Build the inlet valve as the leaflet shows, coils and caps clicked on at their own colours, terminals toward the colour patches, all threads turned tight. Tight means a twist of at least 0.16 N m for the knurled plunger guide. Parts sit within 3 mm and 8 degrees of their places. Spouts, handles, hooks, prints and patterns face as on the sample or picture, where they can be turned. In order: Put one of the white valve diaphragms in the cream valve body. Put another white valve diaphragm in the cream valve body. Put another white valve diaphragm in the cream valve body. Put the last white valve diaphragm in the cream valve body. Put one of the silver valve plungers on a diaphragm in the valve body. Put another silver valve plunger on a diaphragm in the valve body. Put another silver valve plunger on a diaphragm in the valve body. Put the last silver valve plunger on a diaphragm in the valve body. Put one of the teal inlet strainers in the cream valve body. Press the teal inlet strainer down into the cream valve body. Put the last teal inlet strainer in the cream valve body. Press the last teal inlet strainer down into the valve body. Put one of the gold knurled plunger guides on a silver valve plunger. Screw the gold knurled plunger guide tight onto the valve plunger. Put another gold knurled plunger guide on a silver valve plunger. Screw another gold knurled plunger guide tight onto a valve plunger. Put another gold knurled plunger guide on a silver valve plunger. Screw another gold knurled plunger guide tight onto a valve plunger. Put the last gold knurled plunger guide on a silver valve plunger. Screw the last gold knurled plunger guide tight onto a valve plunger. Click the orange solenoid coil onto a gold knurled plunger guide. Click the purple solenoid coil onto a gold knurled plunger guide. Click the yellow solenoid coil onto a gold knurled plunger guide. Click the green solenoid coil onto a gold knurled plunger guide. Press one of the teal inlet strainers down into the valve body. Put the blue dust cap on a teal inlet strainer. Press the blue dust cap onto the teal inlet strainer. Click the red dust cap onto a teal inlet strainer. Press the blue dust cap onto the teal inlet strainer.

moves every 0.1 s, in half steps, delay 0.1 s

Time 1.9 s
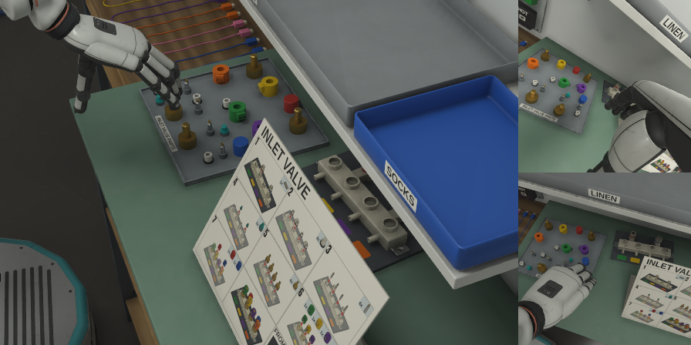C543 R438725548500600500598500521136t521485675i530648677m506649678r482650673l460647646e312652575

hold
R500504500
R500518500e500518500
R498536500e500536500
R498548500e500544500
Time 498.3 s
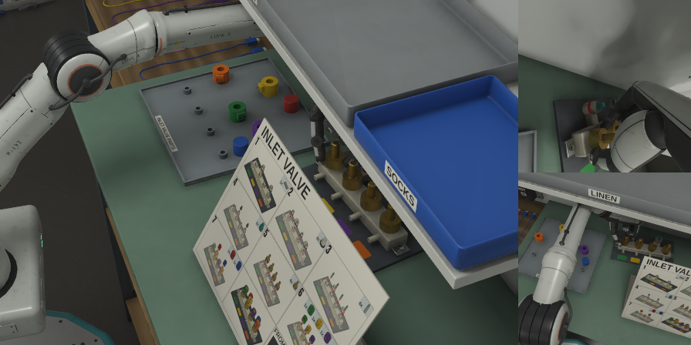C543 R536767552487590458594497465022t520536677i521593678m509564589r486560580l469559572e420699539

R490498500504434498500t501499500m500499511r500498508l501496506
R488498499504428500500t501501500m499499510r500499506l501498507
R490496496504434500500m500498506r500500504l501500505
R492496496504440500500m500500503r500500503l500501504
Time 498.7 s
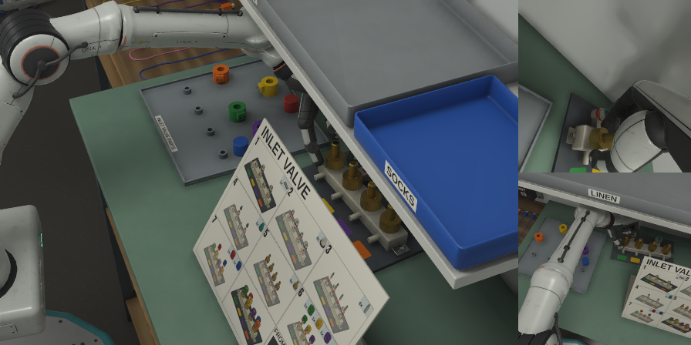C543 R535767552507590456599499513026t521533677i522598678m509562600r486557588l469555580e407684530

R492498496504444500500m500500504r500500503l501500503
R494498494504454500500r500500503
R496498494504462500500m499501504r500500503
R498500494504466500500
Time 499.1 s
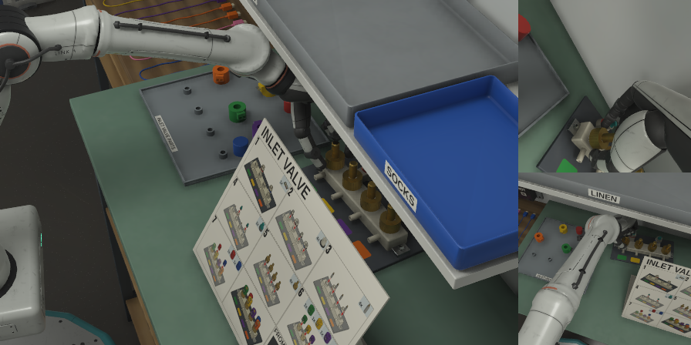C543 R535767552523590463586499551025t521533677i522599678m509561604r486557592l470556584e400678522

R498500494504468500500m499502503
R496500494502468502500t500501500
R496500492502468502500m500501503
R498502494502468502500
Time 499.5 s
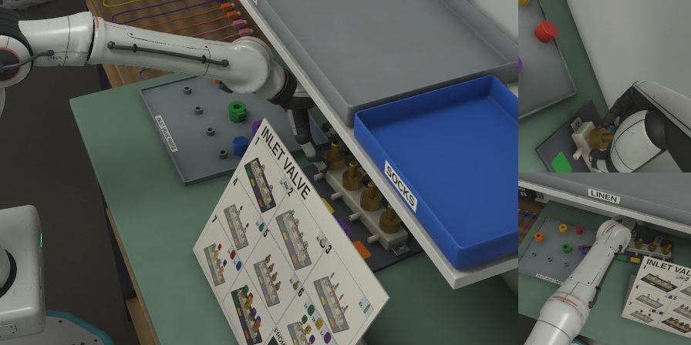C543 R534766552532590471570498571025t521534677i522599678m508562605r486557594l470556584e399677518

R498502494502470500500
R500502496502482500500
R500502496
hold
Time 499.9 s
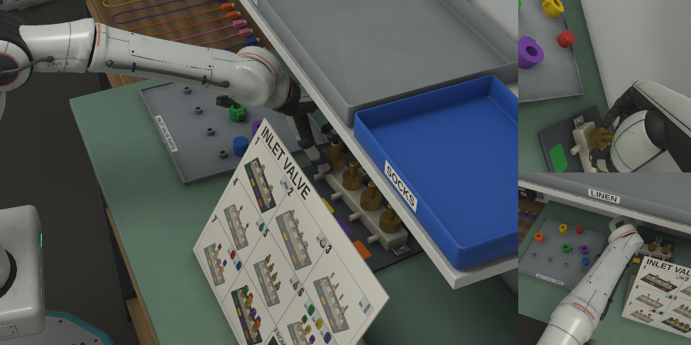C543 R535766552537590478555498584025t521534677i522599678m509562606r486557594l470556584e400678516

Rm500500502
Rt500504500i499495500m500500501
R500502496500498500500t500505500i499494500m500499500
Rt500505500i500493500m500499500
R498502496502496500500t500500499i500493500m500499500
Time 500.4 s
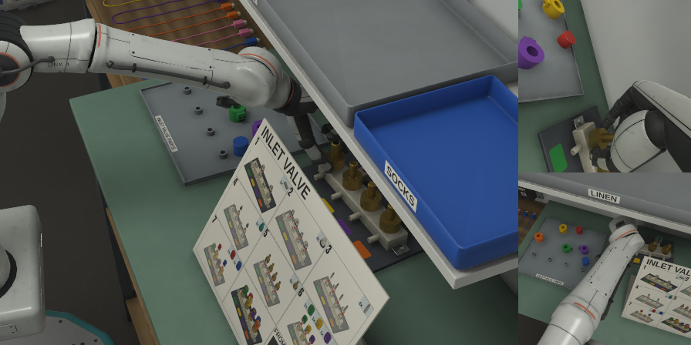C543 R535766553537590479554498584020t521537677i521595679m509562606r486557594l470556584e400678516

R498502496502500502500t500499500i501493500m500500501
R500502498500514502500t500505499i500494498m500501500
R500502498500528500500t501512498i502488496m500500497r500501497l500500498
R500502498500534500500t502518496i503482494m500500495r500500496l501500496
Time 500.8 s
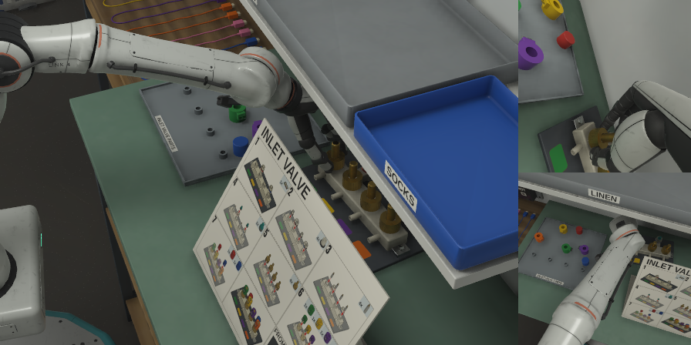C543 R535766553535591478557498582017t521538677i521591679m509562605r486557594l470556584e400678516

R500502500498534500500t502519495i503480494r500500496
R500500500498532498500m500500495r500500496l501501496
R500500500498532498500m500500496r500500496l501501496
R500500500498532500500m500500496r500501496
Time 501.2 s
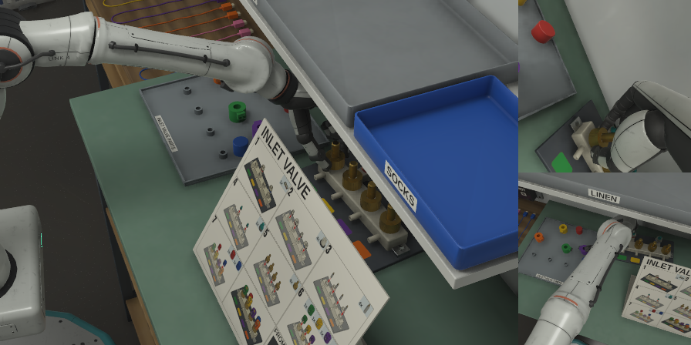C543 R535767552529591470576498565015t521540676i521591678m509562599r486557588l470556580e399677519

R502500500498538500500m500500496r500501496l500501497
R502500500498546500500m500500496r499501496l500501497
R504500500498554498500m500500496r499501496l500501497
R504500500498558498500m500501496l500501497
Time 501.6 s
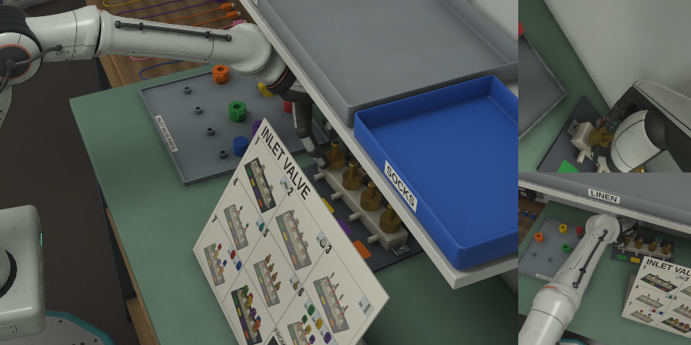C543 R535767552518591463591498541015t521540676i521591678m509562594r486558583l470558575e401679524

R506500500498566500500
R508500500498570500500m500501498r500502499l500501499
R506500498496566500500
R506500498496562500500
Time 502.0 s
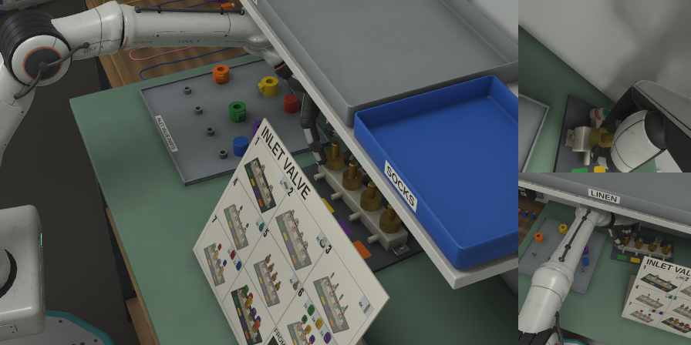C543 R535767552500591459600497494016t521539676i522590678m509563590r486559580l469559573e410688532

R504500496496556500500r499502499
R504500496496548500500
R502498496498540502500
R500500498498530502500
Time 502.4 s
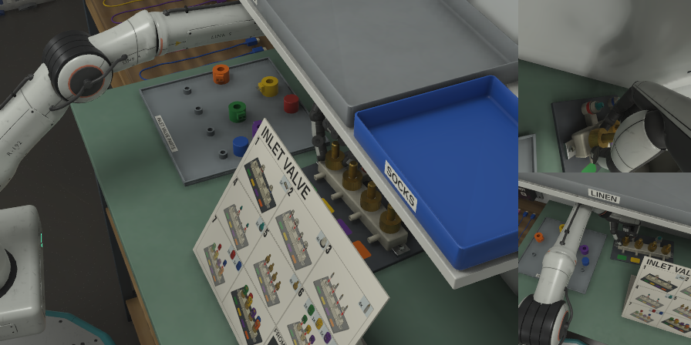C543 R536766552483591462588496453016t520539676i522589678m509564589r485561580l469559572e423704541

R498500498498516502500
hold
hold
Rt503514497i502487496m500501499
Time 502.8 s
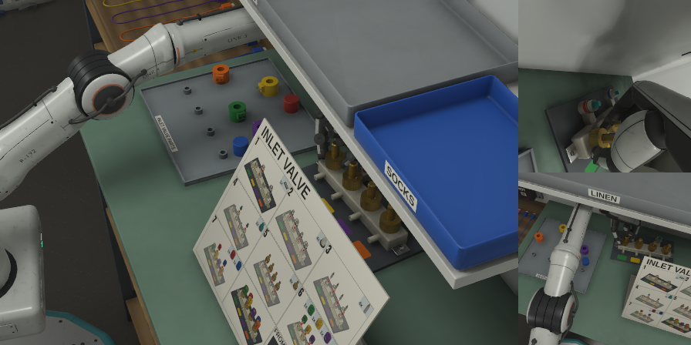C543 R536767552477590464581497441016t520539676i522589678m509564589r485561580l469559572e429715544

Rt503509498i501492498
Rt502505499i501495499
R498500498500502500500t500501500i500499500m500499501
R498498498500496500500t499499500i500500499
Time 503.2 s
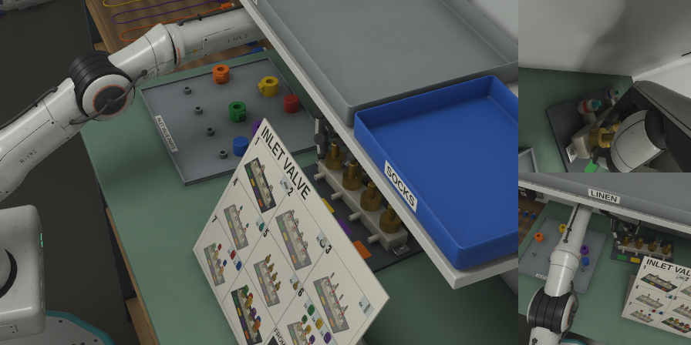C543 R536766552477590464581497441017t521539676i521591678m509564588r485561580l469559572e429715544

R498498498500480500500t500498500i500501500
R496498498502468500500t500498500i500501500
R494496500502458498500t500498500i500502500
R494496500502450498500t500495500i500506500m500498504r500499502l500499502
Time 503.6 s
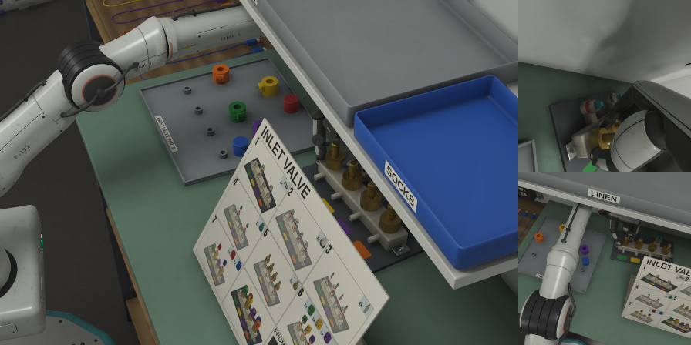C543 R536767552481590461588498452020t520536677i521592678m509563589r485561580l469559572e424706542

R492496500502446498500t501496500m500498510r500500505l500499505
R492498498504440498500t501499500i500504500r500498505l501498505
R490498498504432500500t501502500m499500508r500497509l502496505
R490496498504430500500m499501507l501497505
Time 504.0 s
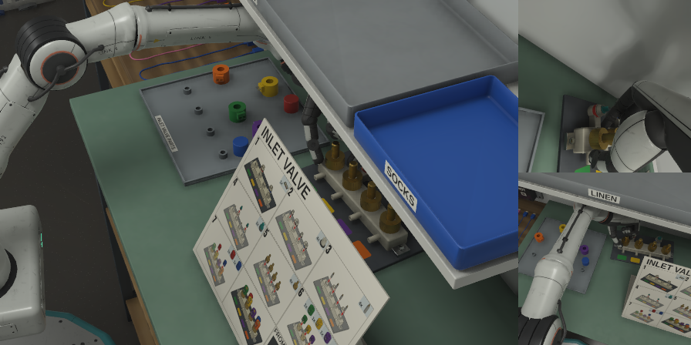C543 R536767552498590456600498491026t521532677i521599678m510561598r485560584l469558577e412689534

R492496496504436498500m500500503r500501505l501498504
R492498494504440500500m500501504r500500503
R492498494504448500500m500501504l501500502
R496498494504460500500r500499502
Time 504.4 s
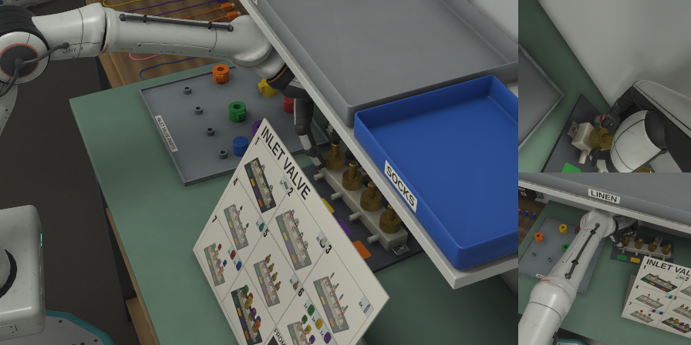C543 R535767553518590460592499540025t521534677i522599678m509561603r486558592l470554582e402680524

R498500494504466500500m500501503l500501502
R498500494504468500500m499501503
R496500492502468500500
R496502492502468502500
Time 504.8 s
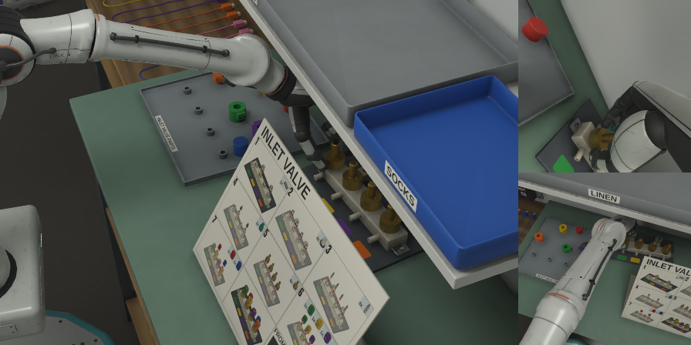C543 R535767553529590468577498564025t521534677i522599678m509562605r486557594l469555585e399678520

R498502492502468502500m500500502
R498502492502468502500
R498502494502474500500
hold
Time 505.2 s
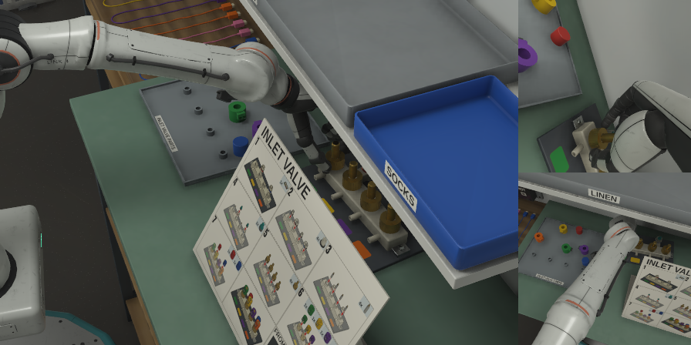C543 R534766552536590477557499582025t521534677i522599678m509562606r486557594l469555585e400677516

hold
Rm500499501
hold
Rt500505500i500494500m500500499
R500502496500498500500
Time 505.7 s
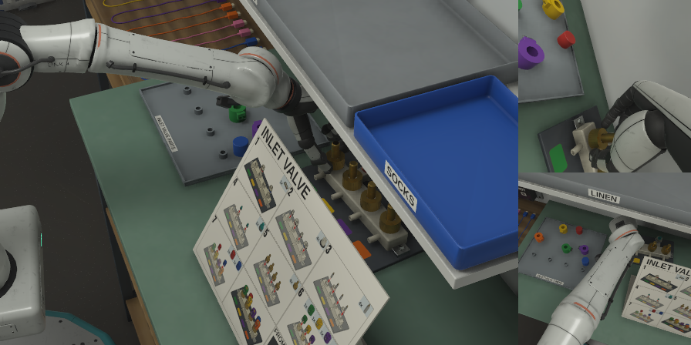C543 R535766553537591478555498584025t521534677i522599678m509562606r486557594l469555585e400678516

R500502496502496500500t500504500i500494500
R498502496502496500500t500499500i500494500
R498502496500506500500i500494500
R500502498500522502500i500497500
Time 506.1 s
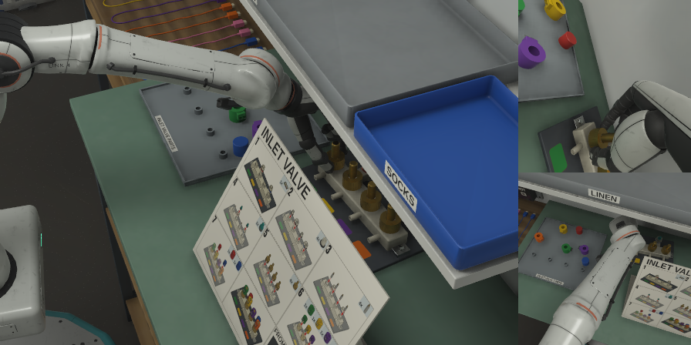C543 R535767553537591480553497585019t521537677i522592679m509562605r486557594l469555585e400678516

R500502498500532500500t500508499i500492498m500499499r500500499l501500499
R500502498500532500500t501515497i502485495m500500495r500500496l501501496
R500502498498532500500t502519495i503480493
R502502500498534498500m500500495r500500496l501501496
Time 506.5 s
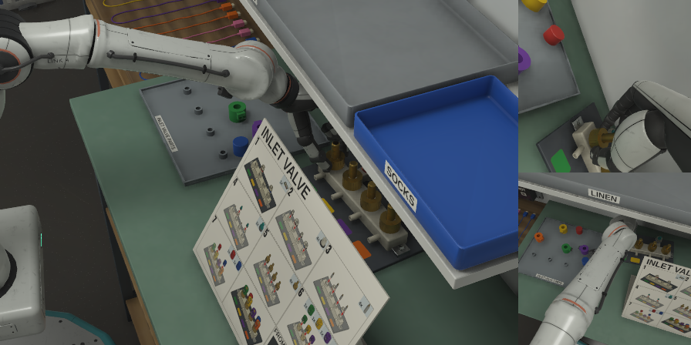C543 R535767552530591472571498571015t521540676i522591678m509562602r486557591l470556582e399678519

R500500500498534498500m500500496r500500496l501501496
R500500498498534500500m500500496r500501496
R502500498498538500500m500500496r500501496l500501497
R502500500498548500500m500500496r500501496l500501497
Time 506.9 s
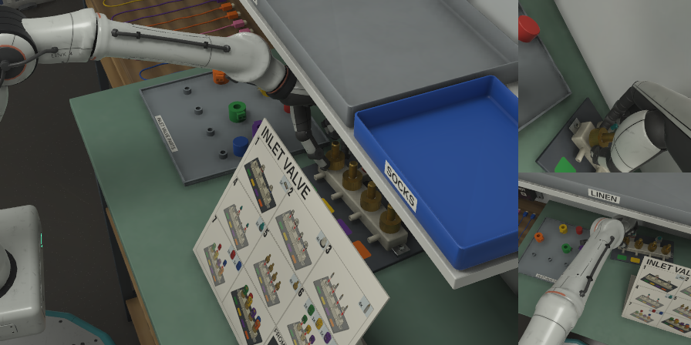C543 R535767552524591466585498553015t521540676i522590678m509563597r486557587l470557578e400678521

R504500500498554498500m500500496r500501496l500501497
R506500500498560498500m500500496r500501496l500501497
R506500498498568498500
R506500498496570500500t501517496m500501497r499502498l500501498
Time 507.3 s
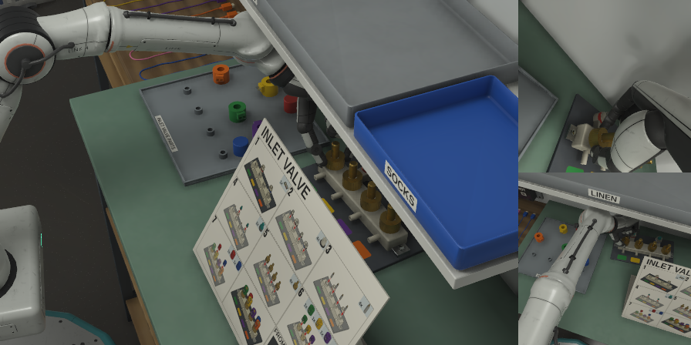C543 R535767552509591460599498516015t521540676i522590678m509563592r486559582l469558574e405683528

R506500498496566500500
R506500496496560500500
R504498496496554500500
R502498496498548500500
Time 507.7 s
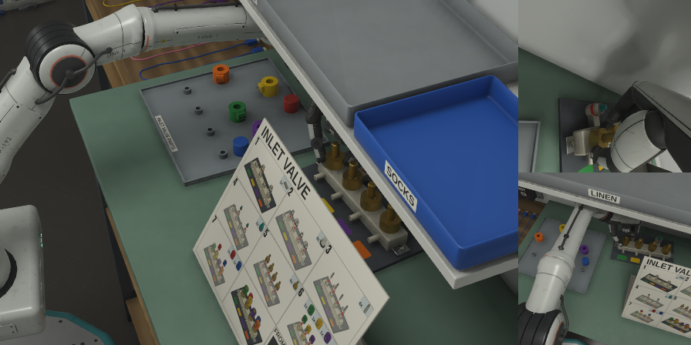C543 R536767552489591460595497467016t521539676i522590678m509564589r486560580l469559572e418697538

R502498496498540500500
R500500498498526500500
R498500498
Rt504518496i502482495r500501499
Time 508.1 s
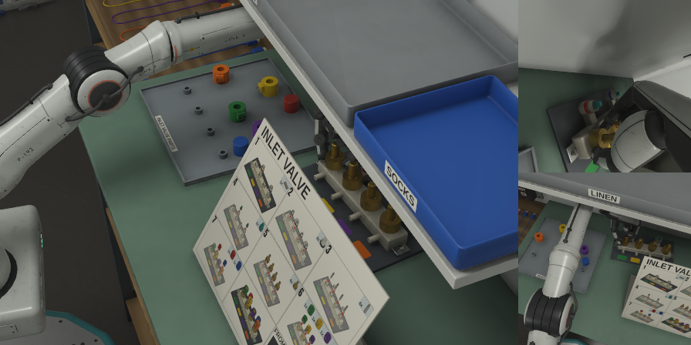C543 R536767552478591464581497442016t519539676i522590678m509564589r486560580l469559572e428713543

hold
Rt503516496i502485496
Rt501506499i501493498
R498498498500502500500t499499500i501500500r500499500
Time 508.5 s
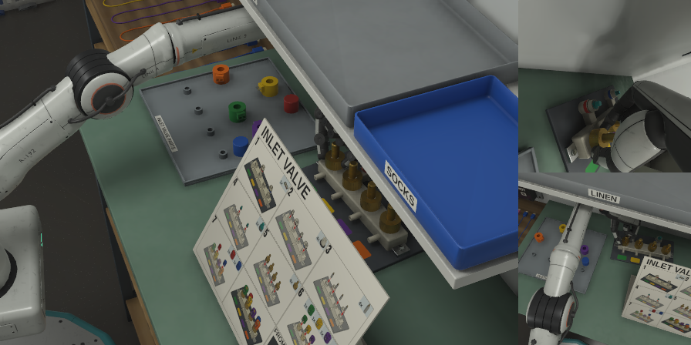C543 R536767552478591464581497441016t520539676i521590678m509564589r486561579l469559572e428714544

R498498498500490500500t500498500i501501500
R496498498500474500500t500498500i500501500
R494498498500462500500t500498500i500502500
R494498500500452500500t500496500i500504500m500500501r500500501l500500501
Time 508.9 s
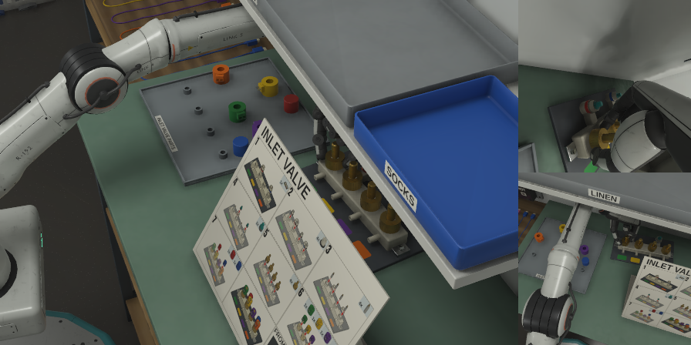C543 R536767552480590462586497449020t520537676i522592678m509564589r486560579l469559572e425708542

R494496500502446498500i500506500m500499508r500500505l500499504
R492496500504440498500t501498500m500497510r500499505l500498504
R490496498504434500500t501501500i499502500m500498511r500498509l501497507
R490496498504428500500t501501500m500498505l501499504
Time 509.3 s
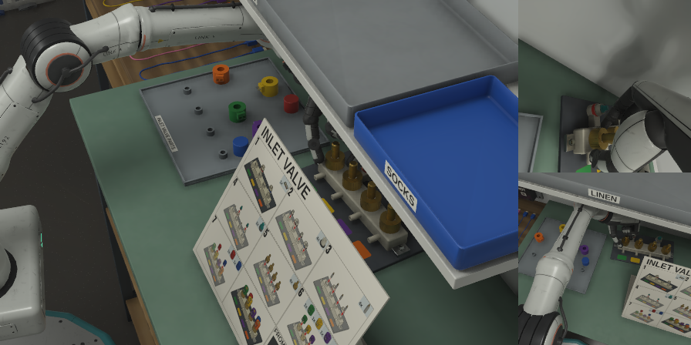C543 R536767552496590456599498486025t520533676i522598678m509562596r486559584l468558575e413691535

R490496496504434498500m500500503r500501505l502497505
R490498496504440498500m500501503r500500503l501498504
R492498496504444500500m500501504r500500503l501499503
R496498494504454500500m499501504r500499502l500501502
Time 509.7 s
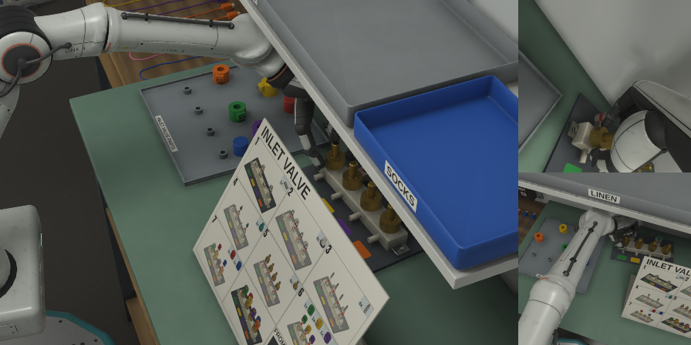C543 R535767552519590460592499540024t521534676i521599678m509561602r486558592l470554583e401679523

R498498494504464500500m499502504
R498500494504468500500m499502505l500501501
R498500494504468502500
R496500494502468502500
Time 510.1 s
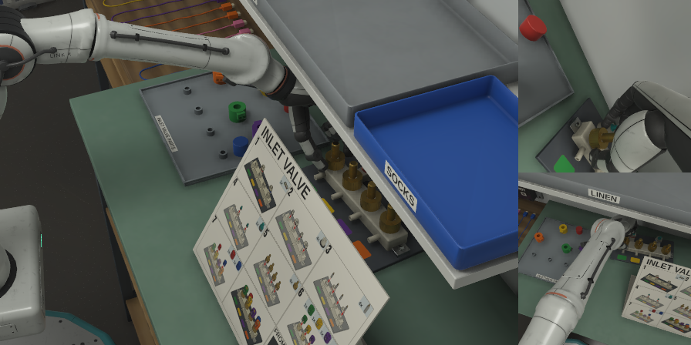C543 R535767552528590467578498562024t521534676i521599678m509561604r486558593l470555584e399678520

R498502494502468502500
R498502494502468502500
R498502494502470500500
R498502496502482500500
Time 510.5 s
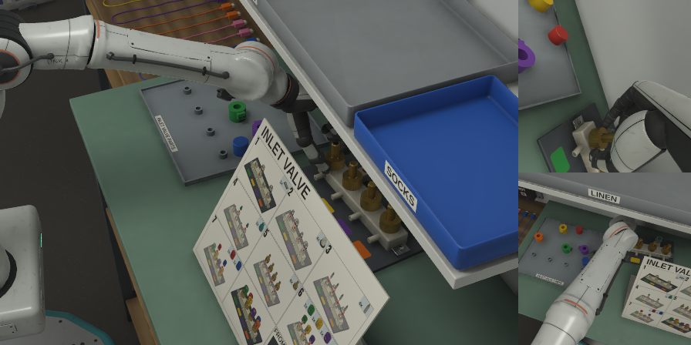C543 R534767552534590475561499579025t521534676i521599678m508562606r486558593l470556584e399677517

Rm500501502
hold
hold
R500502496500498500500t500503500i500496500m500500501
